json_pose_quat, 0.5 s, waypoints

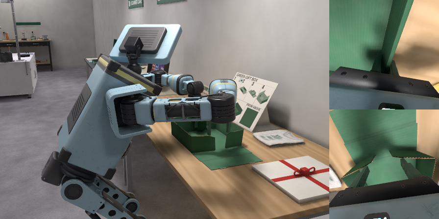R 494 -162 899, 0 0 -100, -100 0 0, 89. L 495 117 844, 0 0 -100, -1 100 0, 15. Base. Camera -182 -1409 1404, 30 91 -27, 95 -32 -1
{"right": {"position": [0.494, -0.162, 0.899], "rotation": [0.002, -0.705, 0.709, 0.001], "gripper": 0.089}, "left": {"position": [0.495, 0.117, 0.844], "rotation": [0.001, -0.007, 1.000, 0.000], "gripper": 0.015}, "base": [0.000, 0.000, 0.000]}

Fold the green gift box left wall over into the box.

{"right": {"rotation": [0.003, -0.705, 0.709, 0.001]}, "left": {"position": [0.496, 0.121, 0.843], "gripper": 0.006}}
